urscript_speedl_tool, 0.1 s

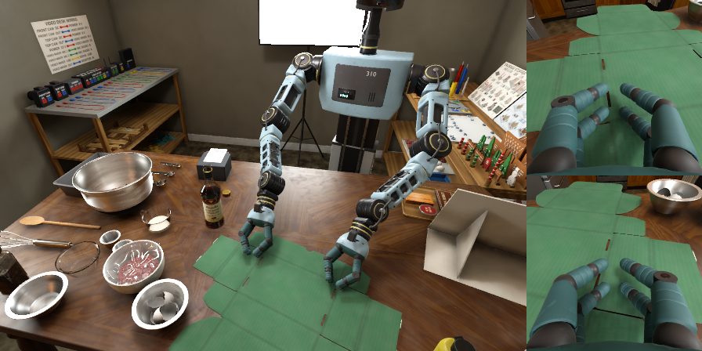R -38 661 573, -27 54 -80, -95 -1 32, 13, tips 19 -15 131, 19 15 131, -19 14 131, -19 -14 131. L 187 661 470, -53 54 -65, -78 0 63, 14, tips 18 15 131, 19 -15 131, -19 -15 131, -19 14 131. Base. Camera 1581, -1 56 83, 100 1 0

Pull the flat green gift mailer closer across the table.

speedl(in_tool([-0.022, -0.004, 0.001, 0.00, 0.00, 0.00]), a=5) # right
rq_move(224) # right
set_thumb([0.000, 0.000, 0.000]) # right
set_index([0.000, 0.000, 0.000]) # right
set_middle([0.000, 0.000, 0.000]) # right
set_ring([0.000, 0.000, 0.000]) # right
speedl(in_tool([-0.022, 0.001, 0.001, 0.00, 0.00, 0.00]), a=5) # left
rq_move(225) # left
set_thumb([0.000, 0.000, 0.000]) # left
set_index([0.000, 0.000, 0.000]) # left
set_middle([0.000, 0.000, 0.000]) # left
set_ring([0.000, 0.000, 0.000]) # left
set_base([0.000, 0.000, 0.00])
